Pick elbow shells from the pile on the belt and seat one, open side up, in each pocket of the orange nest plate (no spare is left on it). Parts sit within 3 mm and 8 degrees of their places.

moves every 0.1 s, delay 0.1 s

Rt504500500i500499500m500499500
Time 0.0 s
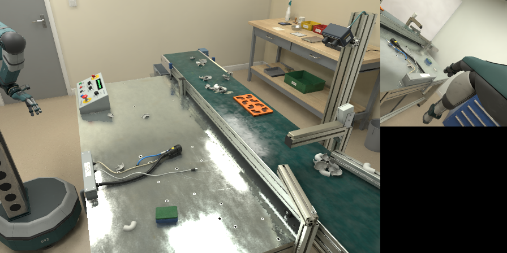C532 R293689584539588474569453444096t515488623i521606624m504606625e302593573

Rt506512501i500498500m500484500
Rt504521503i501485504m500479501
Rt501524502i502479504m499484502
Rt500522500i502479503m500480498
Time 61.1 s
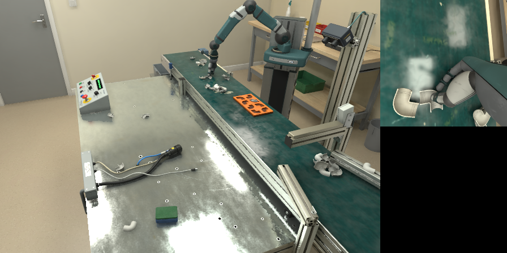C532 R538719780475580445533560573003t518524625i520544619m505540564e604593788

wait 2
Rt501505500
Rt500505500
Rt500505500
Rt500506500
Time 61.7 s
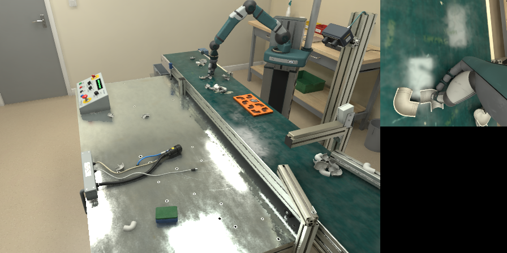C532 R538719780475580445533560573000t519527625i520544619m505540564e604594788

Rt501506500
Rt501507499
Rt502508498
Ri500501500
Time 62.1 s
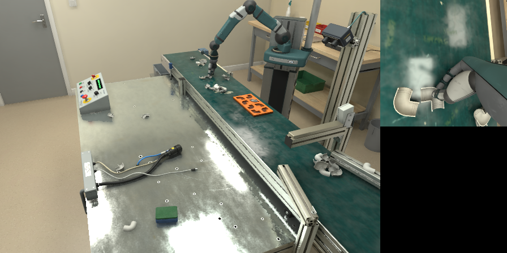C532 R538719780475580445533560573000t519531625i520545620m505540564e604594788

Rt502506499
Rt501505499
Rt501504499i500499500
hold
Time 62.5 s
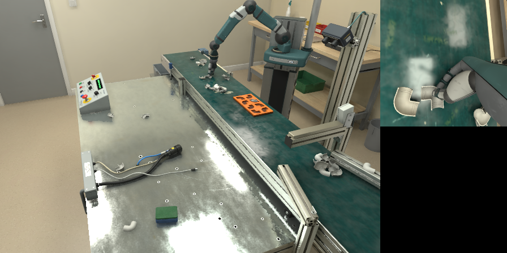C532 R538719780475580445533560573000t520533625i520546620m505540564e604594788

R500500500
R500497500
R500492500
R500483500t503504499
R500474499500499500500i500500499
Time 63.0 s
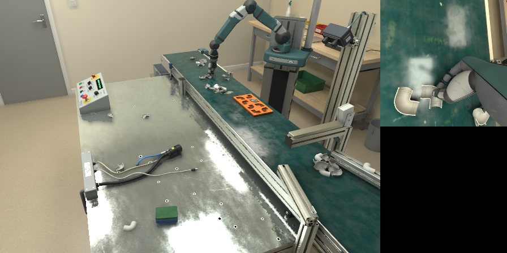C532 R538717780475580445533560573000t520533625i520546620m505540564e605593788

R503470494500497500500t504503499i500501500
R506470488500496500500
R507479485500495500500t502502500
R507488485500495500500t499501500
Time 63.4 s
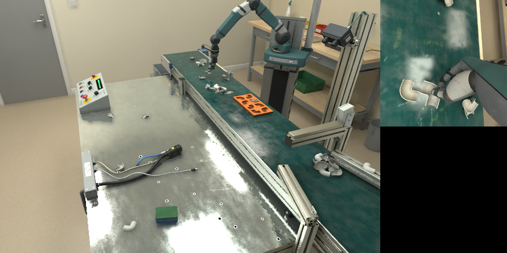C532 R539706777477580444530560574000t523534624i520548620m505540564e611586787

R505496490500496500500
hold
hold
hold
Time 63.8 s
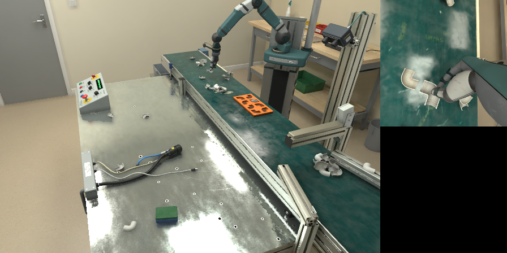C532 R541703773479580443526560575000t523534625i520548620m505540564e613584786

R504500491500496500500
R510500480500491501500
R517500464500484502500
R523500453500479503500
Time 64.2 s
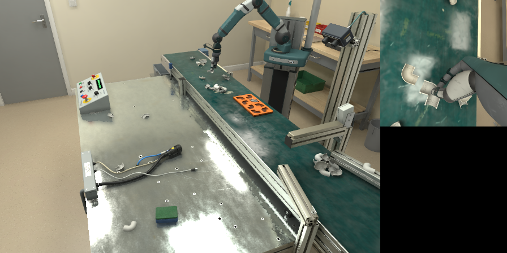C532 R543703769483580442522561577000t523534625i520548620m505540564e614583784

R526501446500476503500
R527501444500475503500
R527500443500474503500
R527500442500473503500
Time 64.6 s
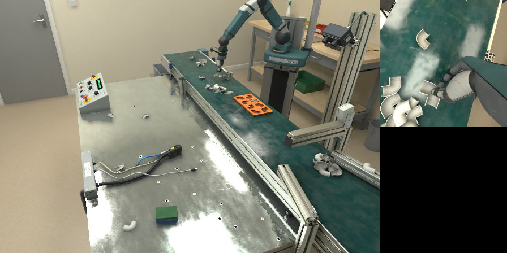C532 R554703748499579439493561579000t523534625i520548620m505540564e619580775

R527501441500473503500
R527500441499473504500
R527500441499473504500
R527500440499474503500
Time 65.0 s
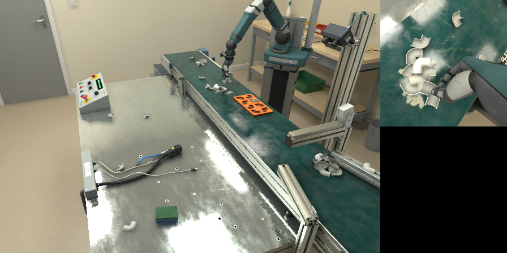C532 R566704725518579442462560570000t523534625i520548620m505540564e624580765

R527501439499474503500
R528501438499474503500
R528500438499474504500
R529500438499474504500
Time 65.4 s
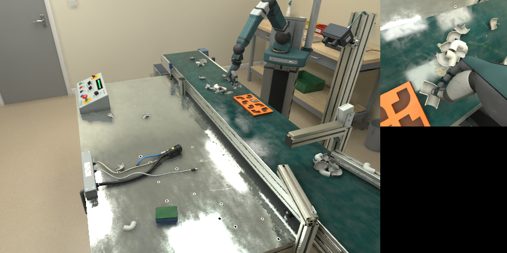C532 R578704701535580451436558550000t523534625i520548620m505540564e628582755

R529500438499475504500
R529500437499476504500
R529500437499476504500
R530500437498476504500
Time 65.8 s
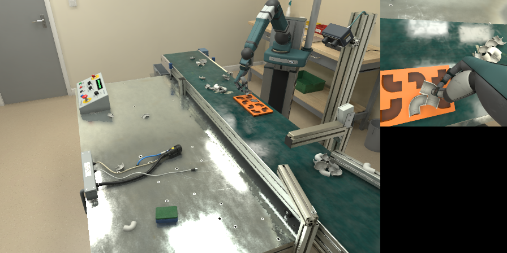C532 R590704677546582465420555523000t523534625i520548620m505540564e632587743

R530500438498477504500
R528500442498479504500
R523500454499484503500
R516500468499489502500
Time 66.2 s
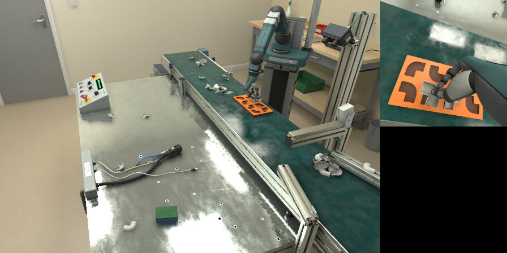C532 R602704653551584480414551494000t523534625i520548620m505540564e637595731

R508500483
R503500494
R501499499499500500500
hold
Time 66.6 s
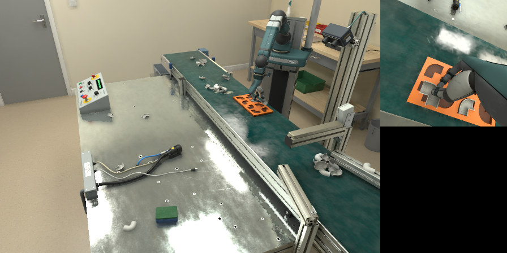C532 R607704645551585485414549485000t523534625i520548620m505540564e638600727

R500501499
R500508497500501499500
R501514496501502499500
R501519496502503498500
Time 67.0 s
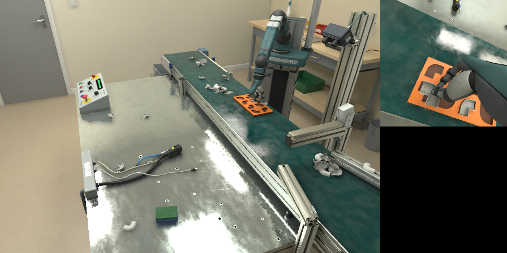C532 R607705644551585485414549485000t523534625i520548620m505540564e638600727

R501519497
R500517499
R500512499
R500508500500501500500
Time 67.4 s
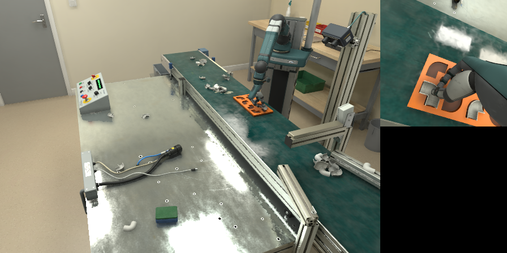C532 R607713643552584485415551488000t523534625i520548620m505540564e637606724

R500505500
hold
hold
Rt499502500i500501501
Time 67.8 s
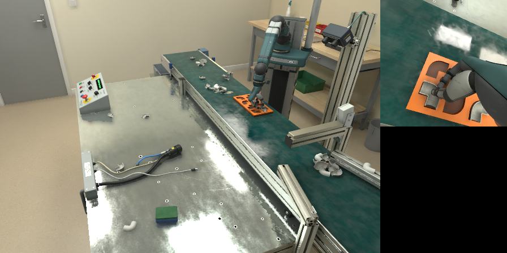C532 R607715643552584484415551489000t523534625i520547620m505540564e637607723

Rt498502500
Rt497496500i500497500
Rt499498499i500496499
Rt500498499i500496498
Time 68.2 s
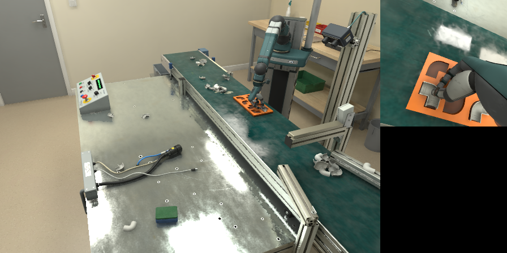C532 R607715643552584484415551489000t522533625i520547620m505540564e637607723

Rt502498499
R500500500t502496499i500500499
Rt502494500
Rt500492501i501502501
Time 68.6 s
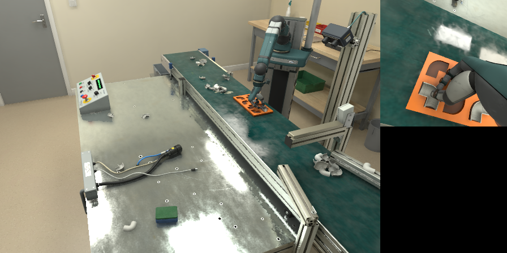C532 R607715643552584484415551489000t522529624i520544619m505540564e637607723

Rt498495501
Rt497498501i500501501
hold
hold
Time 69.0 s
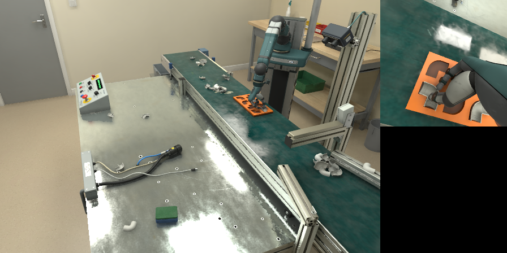C532 R607715643552584484415551489005t521522625i521545620m505540564e637607723

R498499500t499501500
R496497500
R497490500
R500483500
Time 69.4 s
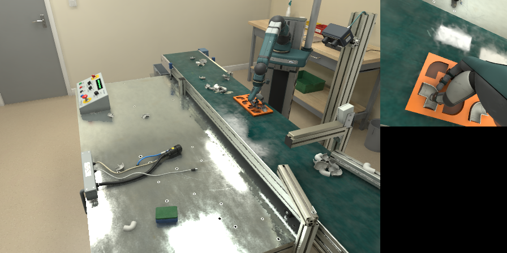C532 R606715643552584484415551489005t520523625i520545620m505540564e637607723

R506486499504501498500
R512494496509501495500
R518502493513500493500
R520504492514500493500
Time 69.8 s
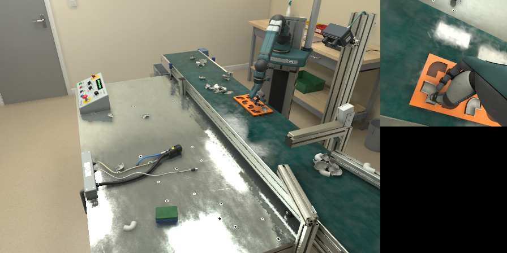C532 R609710642555583489416554493005t520523625i520545620m505540564e638607723

R514505496509500495500
R505505499
R501507500501500500500
R501510499
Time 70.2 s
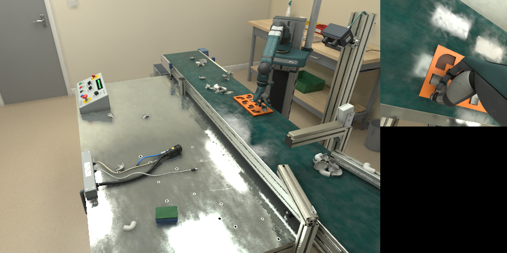C532 R614712641560580499420560501005t520523625i520545620m505540564e639615718

R502509499500500500500
R502506499
R502504500i500503501
R502502499
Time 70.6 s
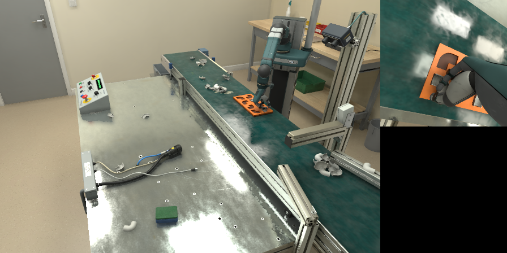C532 R615715640560580499420560501003t520523625i520542618m505540564e639617717

R502494500i500503502
R501484503499500500500
R497479511496501502500
R494481520494502503500
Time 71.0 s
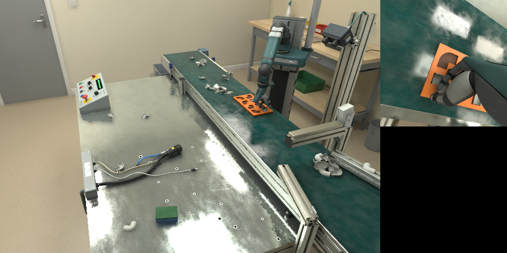C532 R615712641560580499420560500004t520523625i520545620m505540564e639614718

R492485524493503503500
R493489521494503503500
R496493513496501502500
hold
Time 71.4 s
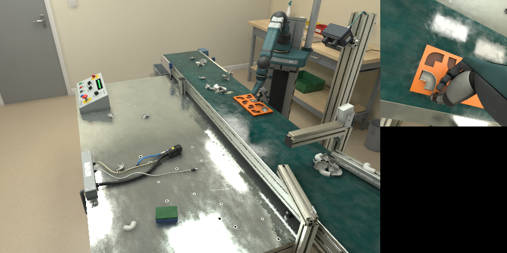C532 R613706649556582489418556498004t520524625i520545620m505540564e640600726

R499500501500500500500
R500501500
R499500502
R494500509500503500500
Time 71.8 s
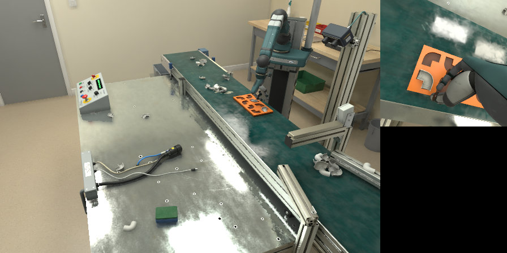C532 R612705650556582488417556497004t520524625i520545620m505540564e640598727

R487500520500506500500
R478500536500511500500
R471499549500515499500
R466499557500517499500
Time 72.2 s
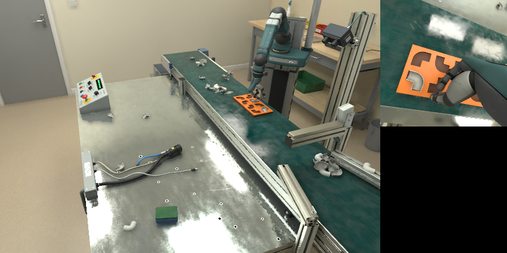C532 R607705657555582483417556504004t520524625i520545620m505540564e638595731

R465500558500518499500
R465500558500519499500
R465500559500520499500
R465500559499520500500
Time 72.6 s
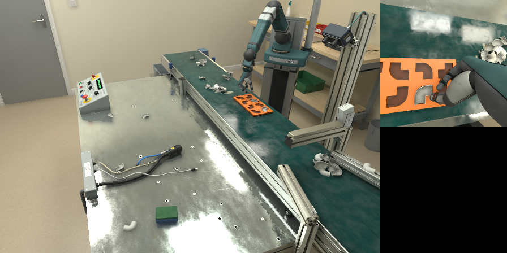C532 R593705680549581469422557525004t520524625i520545620m505540564e632587743

R465500559499520500500
R465500559500520499500
R466500558500520499500
R466500558500521499500
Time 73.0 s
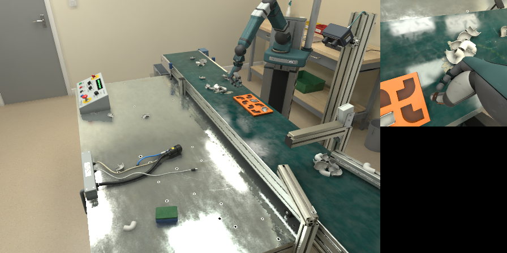C532 R578705703539581456432558546004t520524625i520545620m505540564e627582755

R466500559499521500500
R465500558499521500500
R466500558499521500500
R466500558500521499500
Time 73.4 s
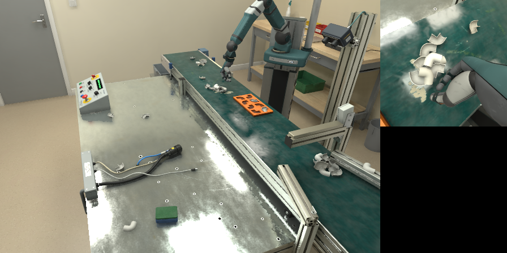C532 R564705726524580445449559563004t520524625i520545620m505540564e622581766

R466500558499520499500
R465500558499520500500
R465500557499520500500
R466501556499519500500
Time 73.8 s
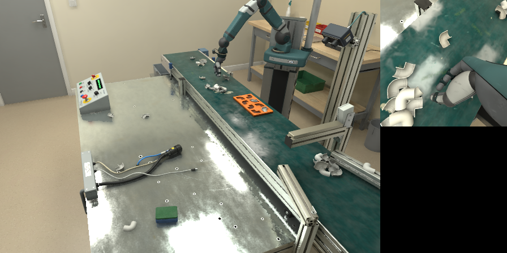C532 R549705749508579440470559575004t520524625i520545620m505540564e616582776

R468501553499518500500
R475500542499514500500
R483500529500509500500
R491500515500504500500
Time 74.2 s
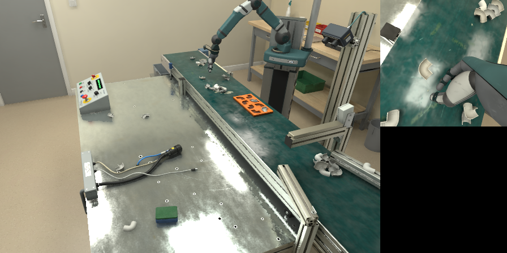C532 R536705770493579439489560579004t520524625i520545620m505540564e611586785

R496500506
hold
hold
R495505501500501498500
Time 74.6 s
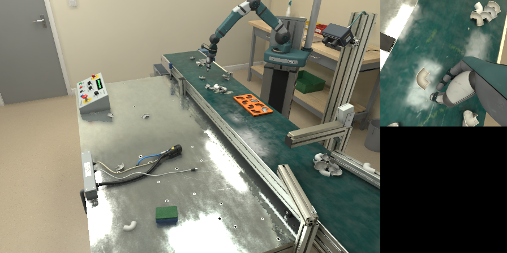C532 R534705773491579439492560579004t520524625i520545620m505540564e610587787

R489511501500501495500
R485517502500501492500
R485520502500500492500
R490519501500500495500
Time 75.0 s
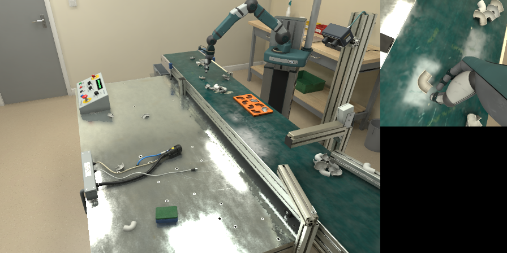C532 R530709774495580440497560580004t520524625i520545620m505540564e605593787

R495517500500500498500
R499513499
R500511499
R499507498
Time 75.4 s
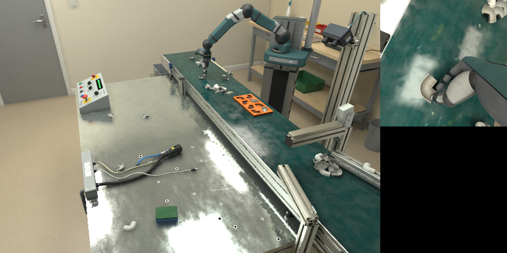C532 R527716774500580440500560580004t520524625i520545620m505540564e599600787

R499504498
hold
R500500499
hold
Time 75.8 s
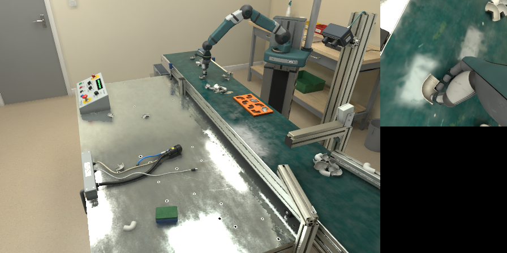C532 R527718773499580440500560580004t520524625i520545620m505540564e599601786

hold
Rt500505500
Rt499506500
Rt499506500
Rt500507500
Rt501507499
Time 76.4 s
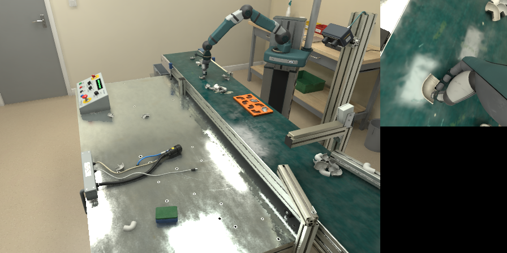C532 R527718773499580440500560580000t519529625i520545620m505540564e599601786

Rt501508499
Rt501510497i500501500
Rt502509498
hold
